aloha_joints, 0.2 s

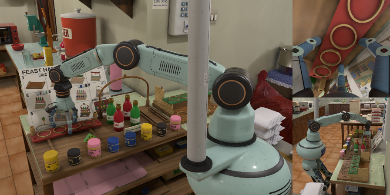R joints -33 68 43 -5 63 37, 557 386 38, 1 0 -100, 100 -3 1, 97, tips 0 -60 146, 47 27 146, -47 28 146. Torso joints 282. Base. Camera -491 666 634, 75 -52 -40, -56 -83 3
[-0.584, 1.188, 0.744, -0.081, 1.095, 0.646, 0.68, 0.000, -0.060, 0.146, 0.047, 0.027, 0.146, -0.047, 0.028, 0.146, 0.282, 0.000, 0.000, 0.000]

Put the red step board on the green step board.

[-0.583, 1.208, 0.732, -0.082, 1.086, 0.645, 0.55, 0.000, -0.053, 0.146, 0.036, 0.021, 0.146, -0.037, 0.021, 0.146, 0.282, 0.000, 0.000, 0.000]
